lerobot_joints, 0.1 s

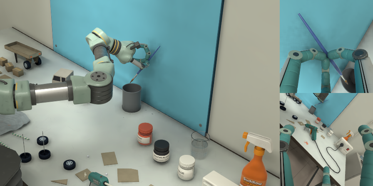R joints 31 50 -19 117 141 -64 49, 437 -123 959, 13 99 -7, 98 -12 16, 142, tips 0 -82 147, 71 41 147, -71 41 147. L joints 90 26 80 92 117 105 141, 419 785 980, 69 53 -49, 46 -85 -28, 3, tips 0 12 133, 7 -6 132, -6 -6 133. Torso joints 221. Camera 870 -841 1802, -25 83 -50, 95 30 3
{"right_j1.pos": 31.0, "right_j2.pos": 49.5, "right_j3.pos": -19.3, "right_j4.pos": 116.7, "right_j5.pos": 141.3, "right_j6.pos": -63.6, "right_j7.pos": 49.3, "right_grip.pos": 100, "right_thumb_x.pos": 0.0, "right_thumb_y.pos": -81.8, "right_thumb_z.pos": 146.7, "right_index_x.pos": 70.7, "right_index_y.pos": 40.8, "right_index_z.pos": 146.7, "right_middle_x.pos": -70.7, "right_middle_y.pos": 40.8, "right_middle_z.pos": 146.7, "left_j1.pos": 89.6, "left_j2.pos": 26.0, "left_j3.pos": 80.4, "left_j4.pos": 92.4, "left_j5.pos": 116.8, "left_j6.pos": 105.3, "left_j7.pos": 141.4, "left_grip.pos": 2, "left_thumb_x.pos": 0.0, "left_thumb_y.pos": 11.9, "left_thumb_z.pos": 132.5, "left_index_x.pos": 6.5, "left_index_y.pos": -5.6, "left_index_z.pos": 132.3, "left_middle_x.pos": -6.3, "left_middle_y.pos": -5.9, "left_middle_z.pos": 132.7, "t1.pos": 221.4}

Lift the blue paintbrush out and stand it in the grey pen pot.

{"right_j1.pos": 31.1, "right_j2.pos": 49.5, "right_j3.pos": -19.3, "right_j4.pos": 116.8, "right_j5.pos": 141.3, "right_j6.pos": -63.6, "right_j7.pos": 49.3, "right_grip.pos": 100, "right_thumb_x.pos": 0.0, "right_thumb_y.pos": -81.8, "right_thumb_z.pos": 146.7, "right_index_x.pos": 70.7, "right_index_y.pos": 40.8, "right_index_z.pos": 146.8, "right_middle_x.pos": -70.7, "right_middle_y.pos": 40.8, "right_middle_z.pos": 146.8, "left_j1.pos": 89.5, "left_j2.pos": 26.1, "left_j3.pos": 80.4, "left_j4.pos": 92.4, "left_j5.pos": 116.9, "left_j6.pos": 105.1, "left_j7.pos": 141.4, "left_grip.pos": 0, "left_thumb_x.pos": 0.0, "left_thumb_y.pos": 6.6, "left_thumb_z.pos": 129.8, "left_index_x.pos": 2.5, "left_index_y.pos": -1.2, "left_index_z.pos": 128.4, "left_middle_x.pos": -1.6, "left_middle_y.pos": -1.1, "left_middle_z.pos": 127.9, "t1.pos": 221.4}
